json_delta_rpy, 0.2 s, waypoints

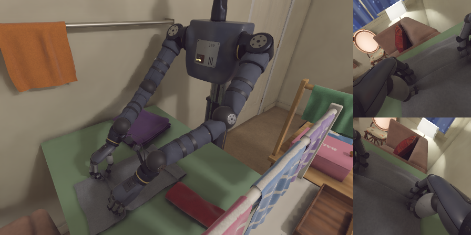R 697 -74 818, 17 18 -97, 98 -15 14, 6, tips 16 40 121, 20 59 124, 4 62 124, -12 60 122, -28 61 109. L 721 79 818, 10 -23 -97, -98 15 -14, 14, tips 16 -35 123, 21 -63 124, 4 -65 125, -12 -63 122, -27 -66 109. Base. Camera 905 490 1441, -65 -55 -53, -66 75 3

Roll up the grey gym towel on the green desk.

{"right": {"position": {"x": 0.1, "y": 0.3, "z": -1.2}, "rotation": {"roll": 0.1, "pitch": 0.1, "yaw": -0.2}, "grip": 0.11, "thumb": {"thumb_x": -0.7, "thumb_y": -4.2, "thumb_z": 1.7}, "index": {"index_x": 0.0, "index_y": 0.3, "index_z": 1.0}, "middle": {"middle_x": 0.0, "middle_y": 0.6, "middle_z": -0.2}, "ring": {"ring_x": 0.0, "ring_y": -1.8, "ring_z": -0.3}, "little": {"little_x": 0.0, "little_y": -1.1, "little_z": 0.0}}, "left": {"position": {"x": 0.5, "y": 0.0, "z": -2.1}, "rotation": {"roll": 0.0, "pitch": -0.1, "yaw": 0.0}, "grip": 0.00, "thumb": {"thumb_x": 1.0, "thumb_y": -19.0, "thumb_z": -7.0}, "index": {"index_x": 0.0, "index_y": 10.0, "index_z": -3.0}, "middle": {"middle_x": 0.0, "middle_y": 6.1, "middle_z": -2.3}, "ring": {"ring_x": 0.0, "ring_y": 3.0, "ring_z": 0.0}, "little": {"little_x": 0.0, "little_y": 2.7, "little_z": 0.0}}}
